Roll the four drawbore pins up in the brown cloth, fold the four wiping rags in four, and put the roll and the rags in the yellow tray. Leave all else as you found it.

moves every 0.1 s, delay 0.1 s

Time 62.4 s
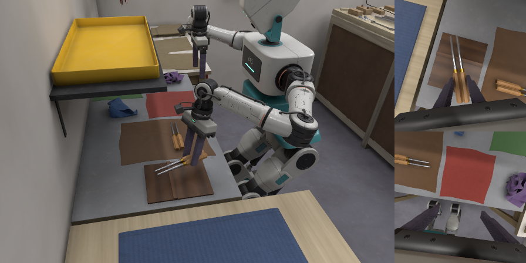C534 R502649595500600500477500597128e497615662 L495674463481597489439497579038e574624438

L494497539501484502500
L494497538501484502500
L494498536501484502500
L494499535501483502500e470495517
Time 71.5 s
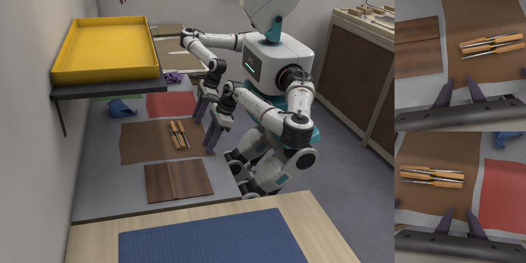C534 R500688550467594493478500598040e490618623 L511688497466594493479500598042e574626438

L499503500500500500496
L500504500500500500508
hold
L500504499500500499500
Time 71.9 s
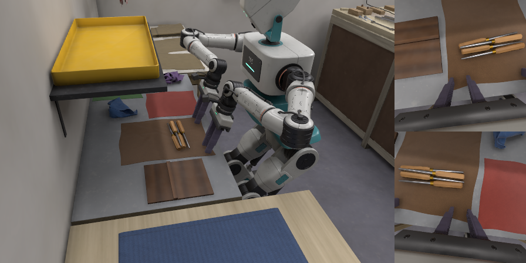C534 R500688550467594493478500598040e490618623 L510688497466594493479500598038e573626438

hold
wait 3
R500503499500500500491 L500503500500500499493
R500502498500500500490 L500502501500500499490
R500502497 L500502502
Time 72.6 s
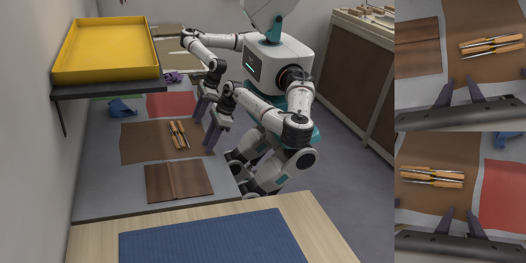C534 R500688550467594493478500598040e490618623 L510688497466594493479500598039e573626438

R500502497 L500502502500500500492
R501502498500500500491 L500502503
R501502497500500500490 L500502503500500500497
R501502497500500500497 L500502503
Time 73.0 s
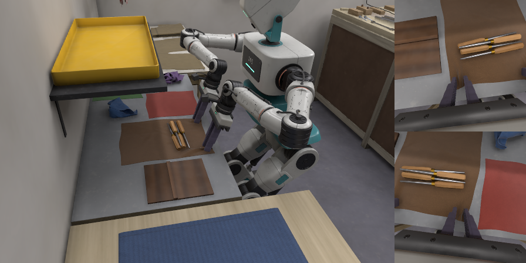C534 R500688549467594493478500598022e490618622 L510688498466594493479500598022e572626438

R501502497500500500492 L500502502500500499494
R501502497 L500502503
R500502497500500499497 L500502503500500500496
R500502497 L499502503
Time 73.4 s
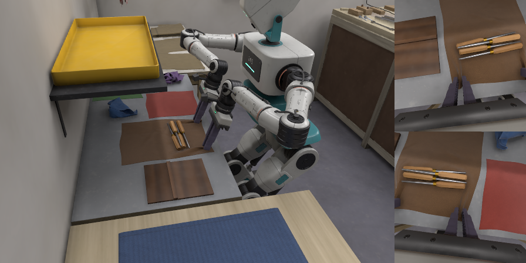C534 R500688548466594493479500598012e491618620 L510688499467594493479500598013e571626439

R501502497500500500497 L499502503500500500497
R501502497 L500502503
R501502497 L500502503
R501502497 L500502503
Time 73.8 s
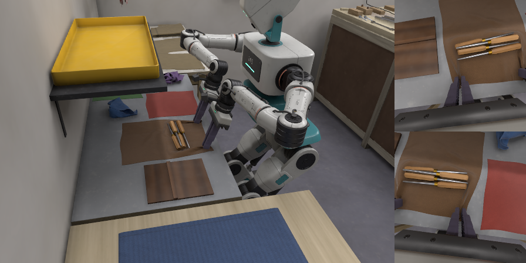C534 R500688547466594493479500598008e491618619 L510688500466594492479500598008e569626439

R501502497 L500502503
hold
hold
L500502501
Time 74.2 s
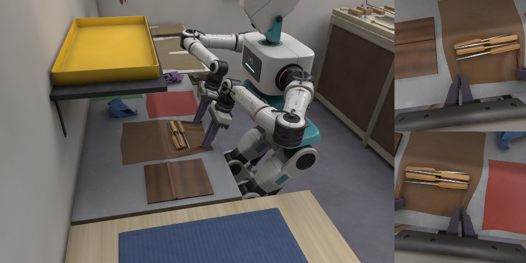C534 R500688546466594493479500598008e491618618 L510688501466594492479500598008e568626440

hold
hold
hold
R499499499500500499500e500502500 L500499500500500499500e499495500
R498495499500500498500e500497502 L499495500501500498500
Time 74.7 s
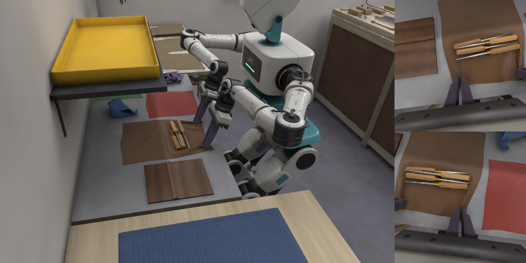C534 R500688546466594493479500598008e491618618 L509688501466594492479500598008e568626440

R496490500500500498500 L497490499501500498500
R495487500500500497500 L496487498501500498500
R494487500501500497500 L495487497500500497500
R493488500501500498500 L494488497500500497500
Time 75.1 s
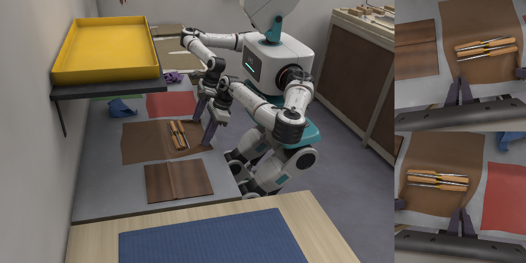C534 R499685546470595493479500598008e491617620 L509684500469595494479500598008e568624440

R492489500501500498500 L493489498501500497500
R491489500500500497500 L492490497501500497500
R489490499500500497500 L490490496500500497500
R488491498501500497500 L489490496500500498500
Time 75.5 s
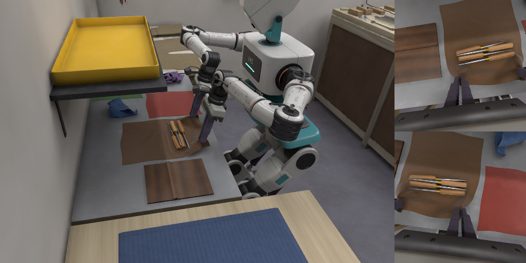C534 R495679546473596494479500598008e491615621 L506680499474596494479500598008e565622441

R488492498501500497500 L488492497501500498500
R489493498 L488494497501500497500
R487495498500500498500 L488495497500500497500
R487496497501500497500 L487496497500500498500
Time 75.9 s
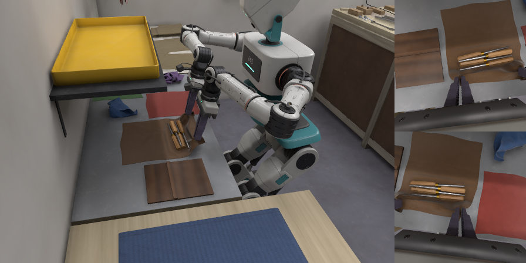C534 R490676545477597495479500598008e491614622 L500676498478597495479500598008e562620442

R487497497501500497500 L486497497500500498500
R487497497500500498500 L486497497501500498500
R486499497 L486498497501500498500
R486500497500500499500 L486499497
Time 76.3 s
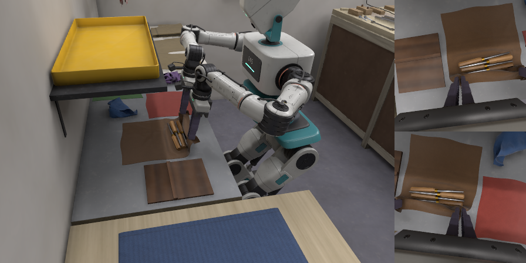C534 R484674544482598496479500598008e491614621 L495674496481598496479500598008e558619445

R486500497 L486500497
R485500497 L486501497
R485501497 L486502497
R486502497 L486502497
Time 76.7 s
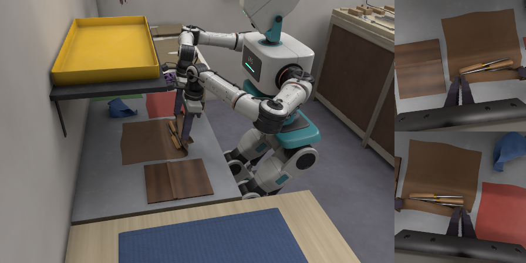C534 R478674542483598496479500598008e491614620 L488674495483598497479500598008e554620447

R489502498 L489502497
R493502498 L492501498
R496501499 L496501499
hold
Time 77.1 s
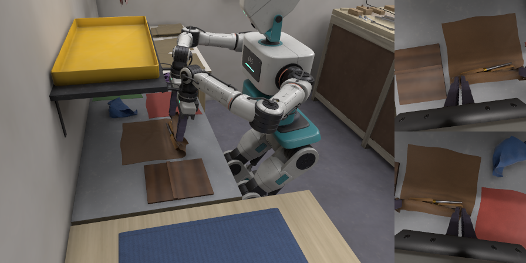C534 R473675541483598496479500598008e491615618 L484675494483598497479500598008e552620448

L500500500
hold
hold
L500500500500500499500
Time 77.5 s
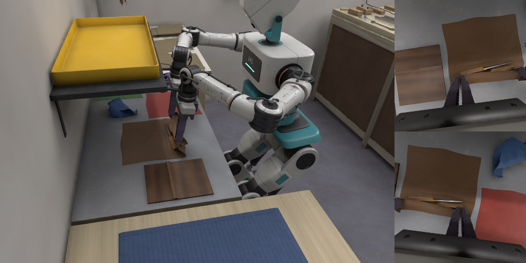C534 R473675541483598496479500598008e491615618 L483675494482598496479500598008e552620448

R499500500 L499500500e499496501
R496501499 L496501499500500500500
R493502498 L493502498500500501500
R491503498500500501500 L490503498500500502500
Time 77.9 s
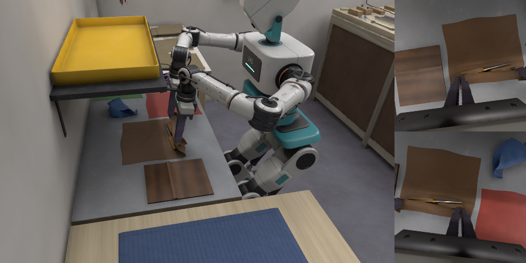C534 R472675541483598496479500598008e491615618 L483675494483598496479500598008e551619449

R489503498500500502500 L489503498499500502500
R490504498 L490504498
R490505498500500501500 L490505498500500501500
R490505497499500502500 L491505497500500502500
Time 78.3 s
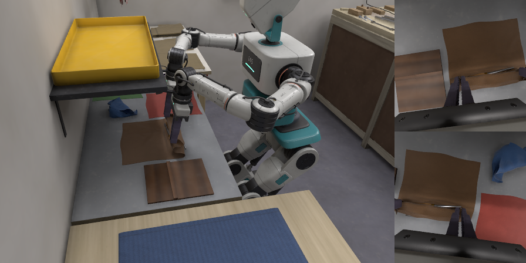C534 R467677540481598496479500598008e491616617 L478677493481598496479500598007e550620450

R491505498 L491505497
R492506499500500501500 L492506498
R492508498500500501500 L492508499500500501500
R492508498 L492508498
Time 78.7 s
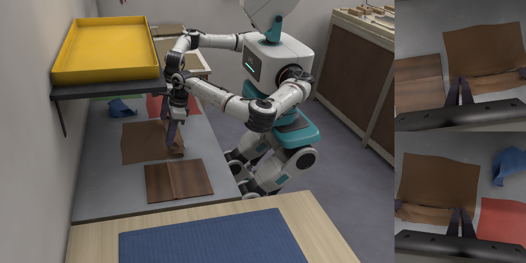C534 R464680539479598496479500598008e491617616 L474679492479598496479500598007e548621451

R493507498500500501500 L493507499499500501500
R495506499 L495506499499500501500
R497504499 L497504499
hold
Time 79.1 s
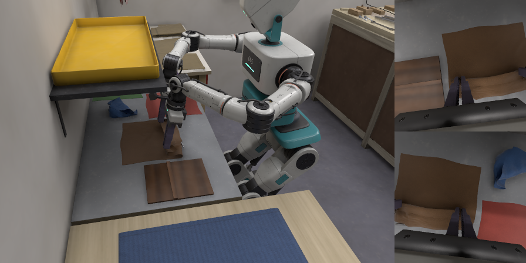C534 R461682539478598496479500598008e491619615 L471682491478598495479500598007e547623451

R500500500
hold
hold
hold
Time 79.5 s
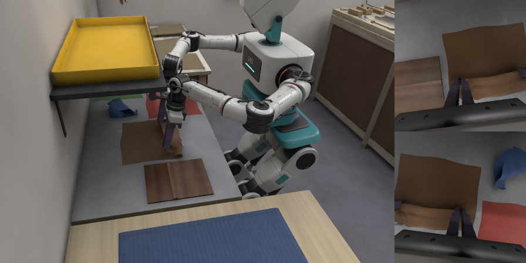C534 R461683538478598496479500598008e491619615 L471683491478597495479500598007e547623451

hold
hold
hold
hold
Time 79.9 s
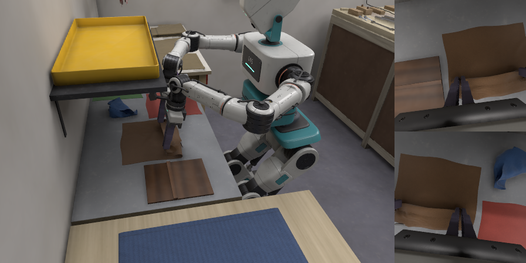C534 R461683538478598496479500598008e491619615 L471683491478597495479500598007e547623451

hold
R503497501 L503497501
R506494501 L506494501
R509491502 L509490502
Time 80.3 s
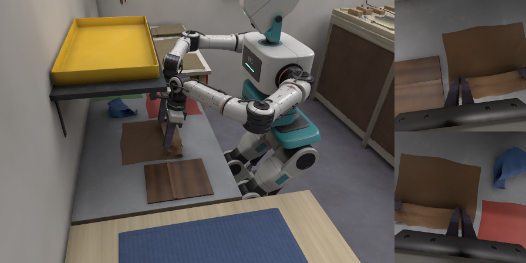C534 R461682539478598496479500598008e491619615 L472682491478597495479500598007e547623451

R510489503 L511489502
R512489503 L512490503
R513491502 L513491503
R514493502 L514492503
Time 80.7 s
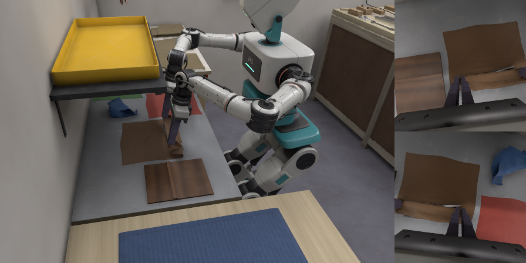C534 R466677540478597495479500598008e491616617 L477677492478597495479500598007e550621450

R514493503500500500500 L514493503
R515494504 L514494503500500500500e508495495
R516495504 L515495503e510494494
R516495503500500501500 L516496504500500501500
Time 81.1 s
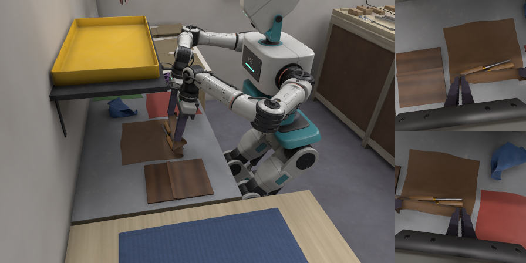C534 R472675541478597495479500598008e491614619 L482675493477597495479500598007e553620447

R515496503 L516496503
R515498503500500501500 L515498503500500501500
R515500503500500501500 L515500503500500501500
R515502503500500502500 L515502504500500502500
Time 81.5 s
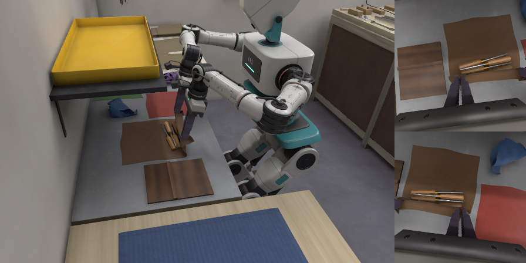C534 R480673542476597495479500598008e491613621 L490673495475597495479500598007e557619445

R515503504499500503500 L515504503499500502500
R515505503499500503500 L514505503499500502500
R514506503500500502500 L514506503500500502500
R511506502500500501500 L511506502500500502500
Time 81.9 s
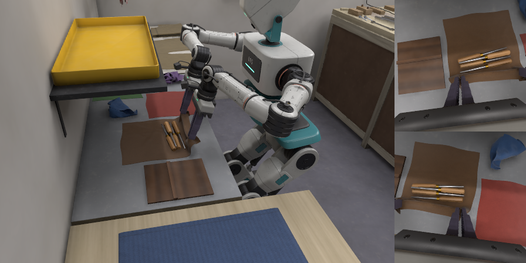C534 R486675544471596494479500598008e491613622 L496675497472596494479500598007e561620443

R507505502500500501500 L508504502
R504503501 L504502502
L501501500500500500500
hold
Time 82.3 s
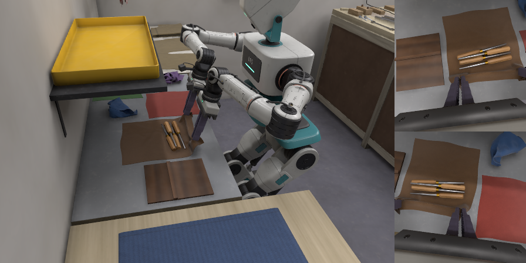C534 R489676545470595494479500598008e491613622 L499676497470595494479500598007e564621442

hold
R497498499500500499500 L497498499500500499500
R493496499500500498500 L494496498500500498500
R489495498500500498500 L490495498500500498500
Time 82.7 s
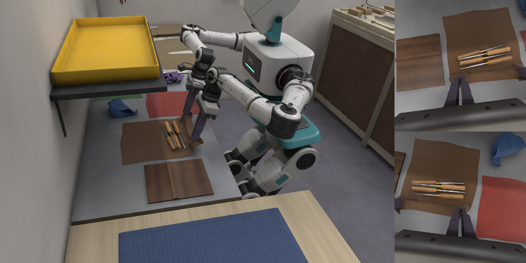C534 R488676544471596494479500598008e491613622 L498676497471595494479500598007e564621442

R487494497501500497500 L488494498501500497500
R487495497501500496500 L488494497501500497500
R486496497501500497500 L488496498501500497500
R486498497500500498500 L487498498500500497500
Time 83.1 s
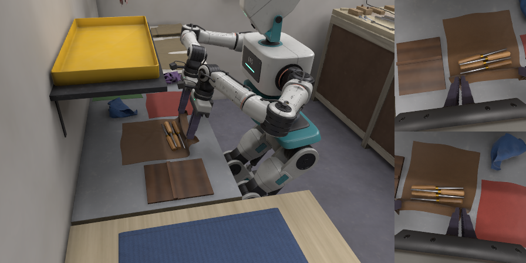C534 R483674543476597495479500598008e491613621 L493674496475597495479500598007e560620444

R486499497500500498500 L486499497500500497500
R485501497 L486501497
R485502497500500499500 L486502497500500499500
R485503497 L486503496500500499500
